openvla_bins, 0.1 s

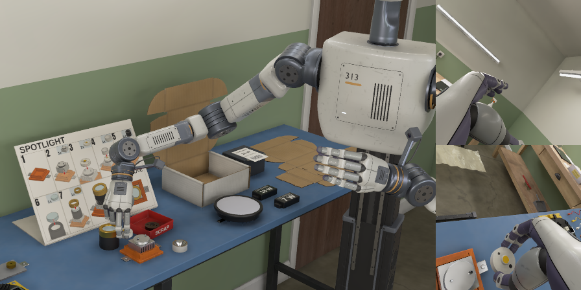R -259 237 2018, -4 93 35, -2 35 -94, 37, tips 15 18 124, 24 71 126, 6 70 125, -10 42 56, -22 41 51. L 209 20 1442, -96 -22 18, 17 6 98, 96, tips 15 12 123, 21 -106 124, 4 -106 125, -13 -107 122, -28 -104 102. Base. Camera 1043, 4 -93 -35

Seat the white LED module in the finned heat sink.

133 126 132 128 100 119 61 128 128 128 128 128 128 128 128 128 128 128 128 128 128 128 128 128 128 128 128 128 255 128 128 128 128 128 128 128 128 128 128 128 128 128 128 128 128 128 128
